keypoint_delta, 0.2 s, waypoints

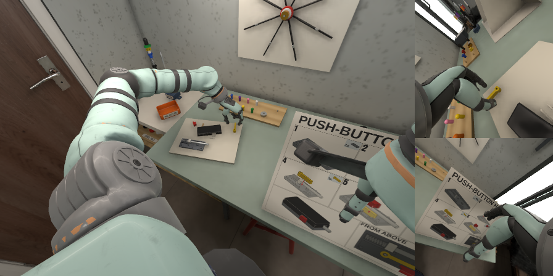R 195 272 112, 0 100 0, 77 0 63, 81, tips 13 -10 103, 18 89 104, 3 90 105. L 46 518 524, -1 100 -1, -96 0 27, 20, tips 13 -17 105, 13 -62 105, 5 -36 63. Camera 567, -9 75 65, 99 11 0

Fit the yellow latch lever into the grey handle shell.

R500500500500500500500500500 L505502504496500499506500504t500500500i500500500m499500500
